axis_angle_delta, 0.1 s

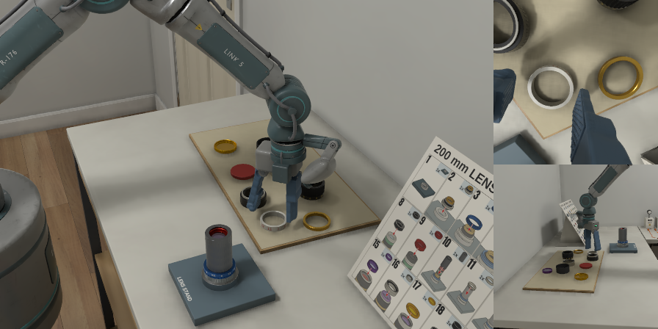R 623 -194 46, 3 -3 -100, 69 -72 4, 65. Base. Camera 172 -1038 757, 33 78 -53, 92 -40 0

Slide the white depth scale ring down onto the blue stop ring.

position: 0.0 0.0 -0.2
base: 0.0 0.0 0.0
